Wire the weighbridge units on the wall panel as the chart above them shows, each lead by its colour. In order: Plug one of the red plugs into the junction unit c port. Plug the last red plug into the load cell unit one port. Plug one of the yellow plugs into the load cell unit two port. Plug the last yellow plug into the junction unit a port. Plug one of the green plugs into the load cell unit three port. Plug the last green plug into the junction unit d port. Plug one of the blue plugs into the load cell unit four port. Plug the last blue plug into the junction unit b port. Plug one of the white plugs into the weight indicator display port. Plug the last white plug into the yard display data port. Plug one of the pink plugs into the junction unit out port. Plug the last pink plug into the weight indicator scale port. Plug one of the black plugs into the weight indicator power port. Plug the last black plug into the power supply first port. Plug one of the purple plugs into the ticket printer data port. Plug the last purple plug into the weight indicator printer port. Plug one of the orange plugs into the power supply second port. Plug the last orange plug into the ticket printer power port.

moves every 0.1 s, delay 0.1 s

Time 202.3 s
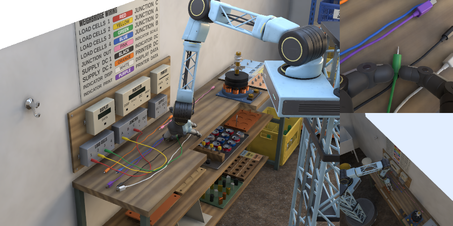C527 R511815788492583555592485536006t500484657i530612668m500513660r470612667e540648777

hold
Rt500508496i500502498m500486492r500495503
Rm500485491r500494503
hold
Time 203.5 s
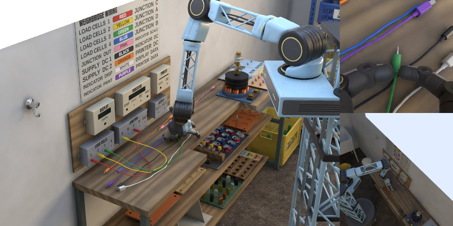C527 R511814788493583555592484536005t500484658i530607670m500513661r470608670e539648777

R503482498t500513492i500498501m500478485r500497502
R502473496499498502500t500511494i500496502m500482489r500493504e510474504
R497465493497495504500t500510494i500494503m500483489r500492504e515467506
R491463490495491506500t500511494i500494503m500481488e521463509
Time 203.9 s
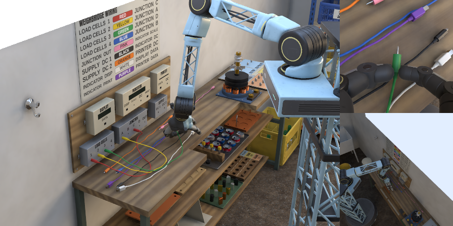C527 R511807787491583555592486537005t500484658i530605671m500513661r470604672e541641778

R484464487493488508500i500493503r500494503e526464512
R480469485492486509500t500512493i500494503m500480487
R478470485491486510500t500514491i500495502m500477484
R477473484491486511500t500516490m500474482r500498501
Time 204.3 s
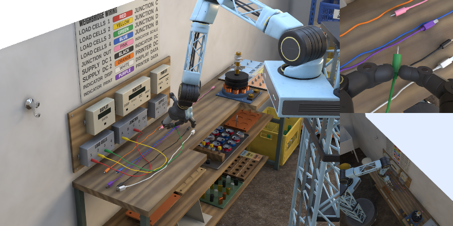C527 R506793782475585546586498551005t500484658i530598675m500513661r470597675e551627782

R476477483491485511500i500499500m500473481
R474486481490485511500t500517489i500502499m500472480r500501499
R471495480490485511500t500518488i500503499m500471479r500503499
R472508482491485511500i500503499r500503498
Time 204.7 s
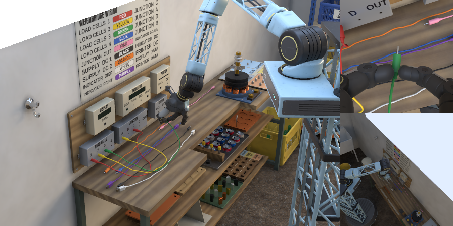C527 R496784775456585529574516566005t500485658i530595676m500513661r470595676e563621789

R476520486491485511500t500519488m500470478
R478525494492488509500t500519487m500469477
R476521505495492506500
R474514511497496504500t500519486m500468475
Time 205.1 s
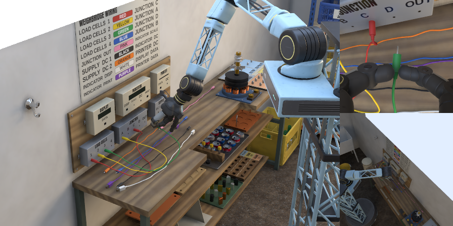C527 R486790769442581509557532575005t500485658i530598675m500513661r470598674e575636799

R476509511t500520486i500499500r500499501
R485505509i500499501m500467474
R493502505t500519487i500498501m500468476r500498502
Rt500516489i500495502m500473480r500495502
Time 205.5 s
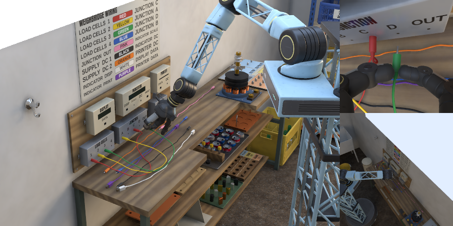C527 R477794773439579505553536577005t500485658i530597675m500513661r470598675e575643800

R500500500t500513492i500493503m500477485r500493503
Rt500510494m500482488r500495502
Ri500498501
R498499501i500501499r500501500
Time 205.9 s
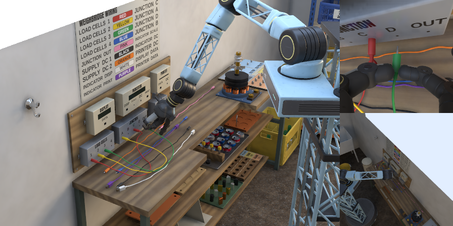C527 R476794773439579505553536577005t500485658i530592678m500513661r470592678e575644800

R497499502
R496499503i500503499r500502499
R496499503
R496498503
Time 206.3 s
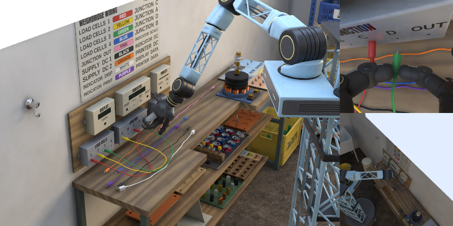C527 R475794774439579505553536577005t500485658i530593677m500513661r470593677e574643800

R496498502
R495499502
R496500503
R498500504
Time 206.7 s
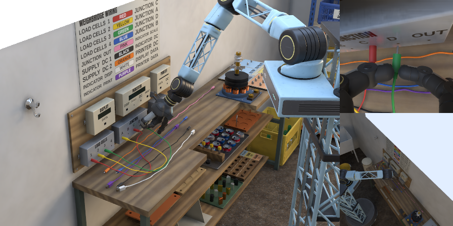C527 R473793775439579505553536577005t500485659i530594677m500513661r470593677e573643799

R500500504
R499500503
R498500503t500511493m500480487r500501499
R498500502
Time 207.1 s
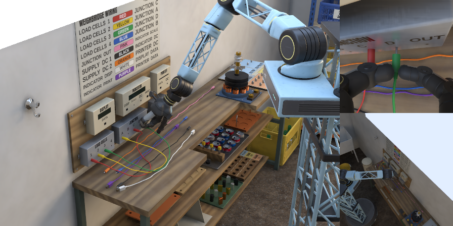C527 R473793776439579505553536577005t500485659i530594677m500513661r470594677e573643799

Rt500514491m500477484
Rt500516490m500474482
R499500501t500518488m500472479
Rt500520487m500469476
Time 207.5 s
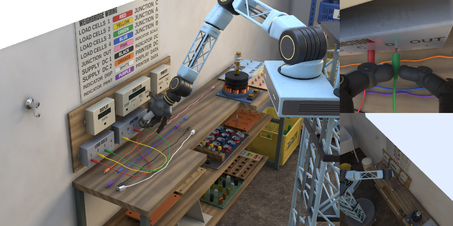C527 R472793777439579505553536577005t500485659i530594677m500513661r470594676e573643799

R499501501503502503500t500521485m500466473
R500501500507505509500
R501502500509507513500
R501501500510507516500
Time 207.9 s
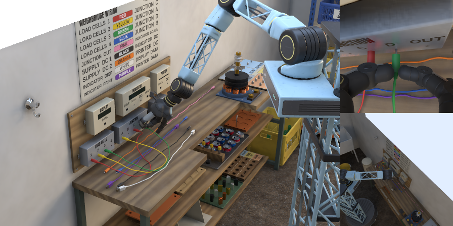C527 R472793777435576510553536577005t500485659i530594677m500513661r470594676e575647801

R500501500511508516500
R500501499511508516500
R500501499511508516500
R501501498511508517500
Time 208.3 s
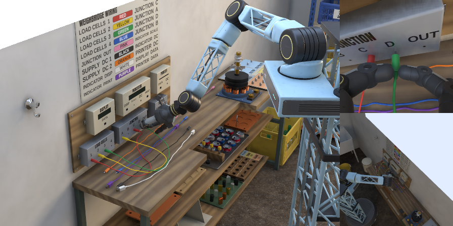C527 R472793777423558526554536577005t500485659i530594677m500512661r470594676e584666804

R500502498511508517500
R500502499511508517500
R500502499509506513500
R500501500505504507500
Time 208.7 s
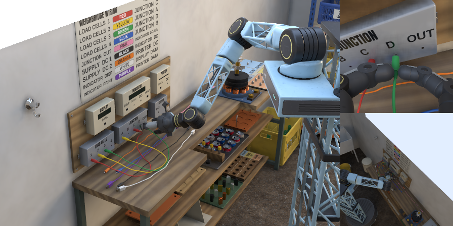C527 R472794777417538540554536576005t500485659i530594677m500512661r470594676e588687803

hold
Rm500468475r500499501
hold
Rt500517488m500473481r500500501
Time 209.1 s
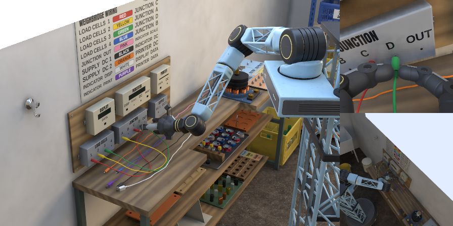C527 R472794777416528546554536576005t500485659i530594677m500512661r470594676e588692801

Rt500506497m500490495r500500499
R500500500t500499500m500499500r500500499
Rm500501500
Rt500499500
Rt500498500m500502500
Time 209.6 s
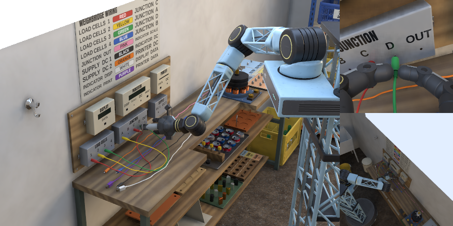C527 R472794777416528546554536576005t500484659i530594677m500512661r470594676e588692801

Rt500496500i500502499m500504500r500503499
Ri500511494m500505500r500511495
Rt500498499i500517491m500504499r500520489
Ri500519488m500502499r500518490
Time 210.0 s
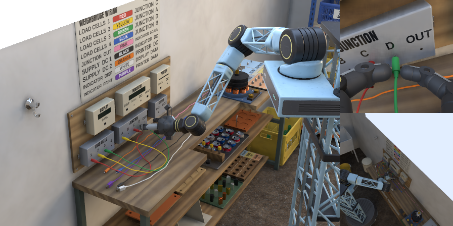C527 R472794777416528546554536576013t500481659i530600674m500516661r470600673e588692801

Ri500516489m500500499r500514491
R501502498500499500500i500514490r500511492
R501504497r500510493
R501505497501499501500i500506495
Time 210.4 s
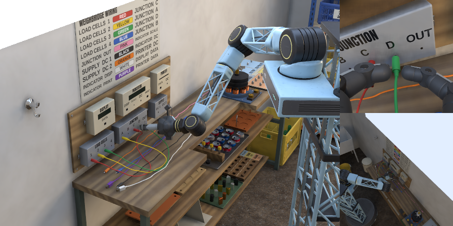C527 R472794776416528546553536576014t500481658i530621660m500517660r470619662e588692801

Rr500504497
Ri500502498
R500500500i500504496
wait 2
Rt500501500i500503497m500499500
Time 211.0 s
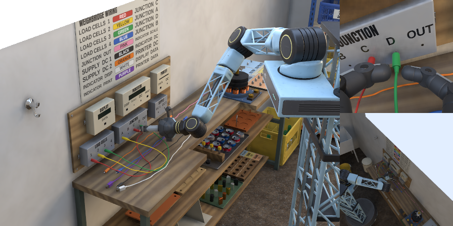C527 R472795776415527545553536577014t500481658i530622660m500517660r470625657e588694801

Rt500504500m500496500
Rt500505500m500495500
Rm500495500
Rt500504500m500495500
Rt500500499m500498499
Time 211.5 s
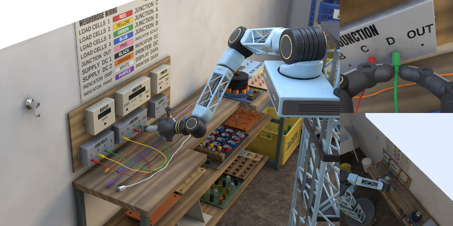C527 R473795776415527545553536577006t500484658i530621660m500513660r470625657e588694801

Rt500508495i500501499m500485491r500498502
Rt500515489i500498502m500474481r500494505
Rt500520486i500494505m500468475r500492507
Ri500492506r500492506
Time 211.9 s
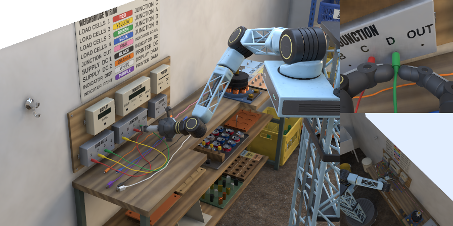C527 R472795776415527545553536577005t500485658i530620662m500513661r470623659e588694801

Rt500521485i500492506m500466474r500492506
Ri500494505r500492506
Rt500522485i500494504r500492505
Ri500496502r500492505
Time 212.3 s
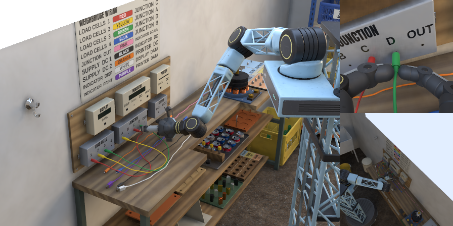C527 R473795776415527545553536577005t500485658i530612668m500513661r470613667e588694801

hold
R499499502r500493504
R498498503
R496498504t500522484m500465473r500494503
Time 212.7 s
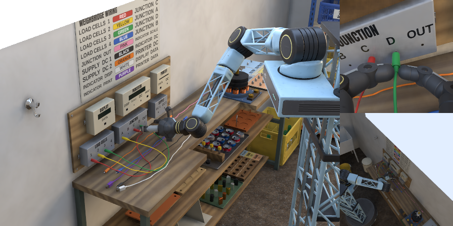C527 R473795776415527545553536577005t500485658i530602674m500513661r470605672e588694801

R494499504
R493499505500500500500r500496502
R492499506
R491499507r500496501
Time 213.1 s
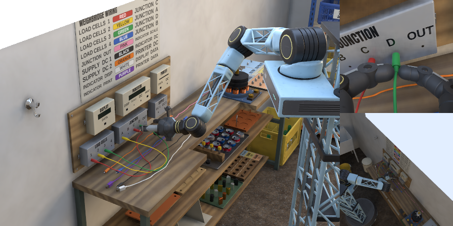C527 R472795776415527545553536577005t500485658i530602674m500513661r470599675e588693801

R491500505
R493500504
hold
hold
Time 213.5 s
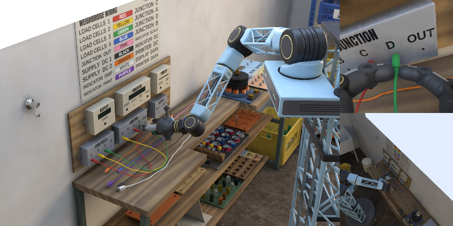C527 R471795777415527545553536577005t500485658i530602674m500513661r470595676e587693801

R494500503t500515490i500504498m500475484
R496500502t500504498i500501499m500493497
R498500501t500499500i500501500m500499500
Ri500499501m500501500
Rt500499500i500496503
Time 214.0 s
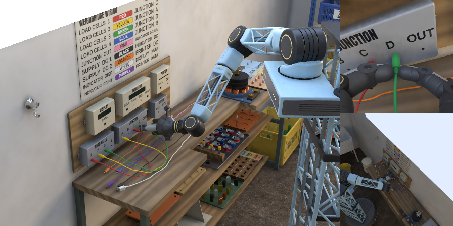C527 R471795777415527545553536577005t500484658i530602674m500513661r470595676e587693801

Rt500498500i500497502m500502501
Rt500495500i500504498m500505500r500505498
Rt500495500m500506500
Rt500497500
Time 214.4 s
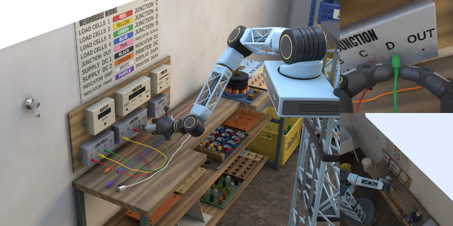C527 R470795777415527545553536577009t500482658i530601675m500515661r470595675e587693801

Rt500500499i500509494m500501500r500513493
Rt500501500i500515489m500498500r500519489
Ri500512492r500519488
Rt500501500i500514489m500498499r500514490
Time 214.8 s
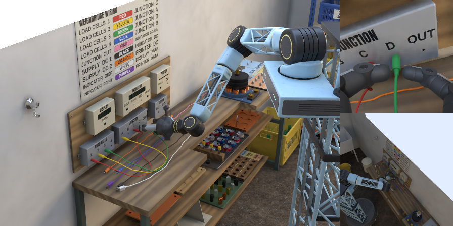C527 R470795778415527545553536577015t500480658i530609670m500518661r470609669e587693800

Rr500507494
Ri500507494r500505496
Ri500505496r500505496
R502498499
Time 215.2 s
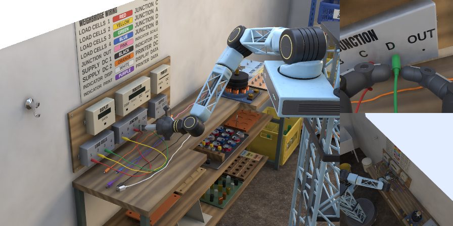C527 R470795777415527545553536577013t500481658i530622660m500516660r470621660e587693800

R510492498
R518485497i500501499
R525479499499502499500
R527478504497505498500
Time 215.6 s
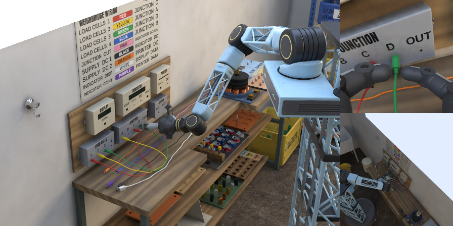C527 R474792777415527545553536577012t500481658i530623658m500516660r470623658e590691802

R526481512495510496500
R524486520493515494500
R523491525492517493500
R522496527491517492500
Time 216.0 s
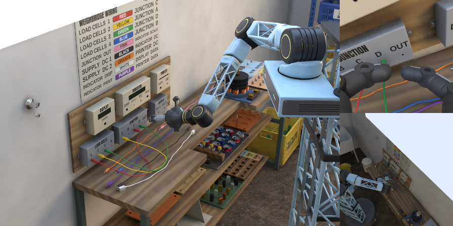C527 R485785781423535553564538567012t500481658i530623658m500516660r470623658e597683806

R522499528491517492500
R522502527492517492500
R522505526492518492500
R522506527492518492500
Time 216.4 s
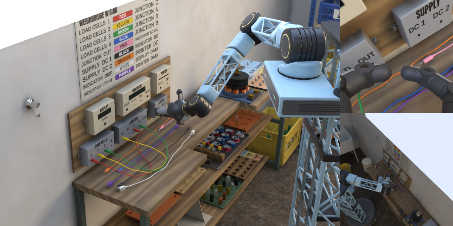C527 R494784792441549564581537546012t500481658i530623658m500516660r470623658e602679808

R522507527491517492500e511498502
R521508527491517492500
R521509527492517492500
R521509527492517492500
